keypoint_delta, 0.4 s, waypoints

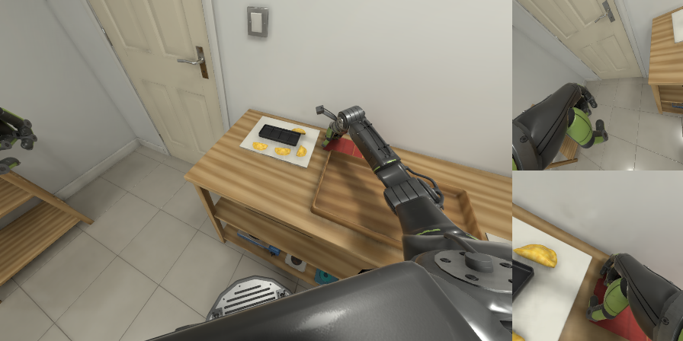R 313 513 605, -18 98 6, 47 3 88, 29, tips 16 16 107, 16 77 108, 6 43 74, -10 40 66, -22 39 60. L -412 219 213, -1 100 0, 24 1 -97, 15, tips 17 -26 107, 18 -68 108, 6 -43 74, -10 -40 66, -22 -39 60. Base. Head -14 50. Camera 510, 0 77 64, 100 0 0

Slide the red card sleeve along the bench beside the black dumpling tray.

R501502496500502500505500508t500500500i500500500m500500500r500500500l500500500 L500500500499500504501500496t500500500i500500500m500500500r500500500l500500500 B500500500 E501500
